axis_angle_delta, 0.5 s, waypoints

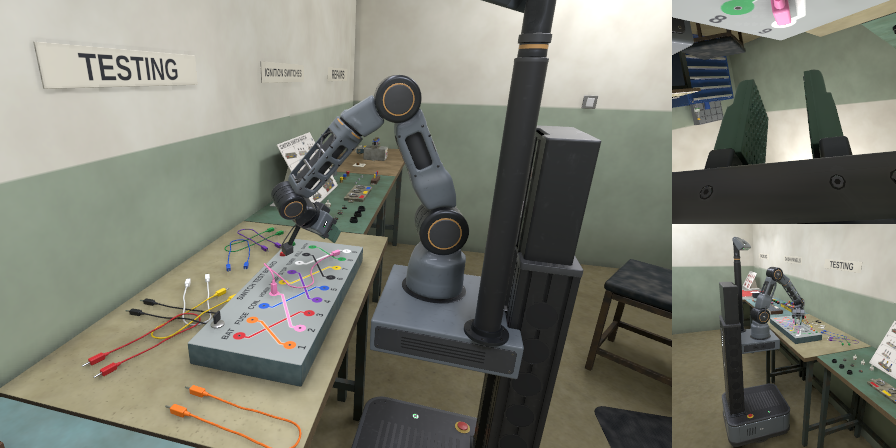R 350 -40 128, -34 -68 -65, 89 -45 2, 29. Base. Camera 35 958 532, 27 -90 -34, -96 -29 2

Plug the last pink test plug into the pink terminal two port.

position: -0.5 -2.3 -4.0; rotation: -0.88 0.47 -0.07 10.1
base: 0.0 0.0 0.0
